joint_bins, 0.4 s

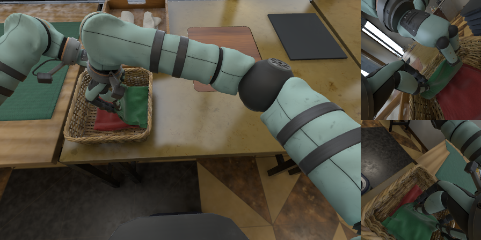R joints 93 10 -59 76 105 -96 19, 465 152 90, 0 -27 -96, -1 96 -27, 0, tips 12 31 105, 18 42 105, 3 43 105. L joints 58 52 -29 88 133 -88 -33, 553 153 90, 0 -27 -96, 0 96 -27, 0, tips 14 -30 105, 19 -42 106, 4 -42 105. Torso joints 144. Base. Head -3 46. Camera 206 -2 484, 48 -4 -88, -5 -100 1

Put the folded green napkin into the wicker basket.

121 121 130 123 115 142 119 0 128 128 128 128 128 128 128 128 128 126 132 125 128 125 124 127 0 128 128 128 128 128 128 128 128 128 128 128 128 128 128 128
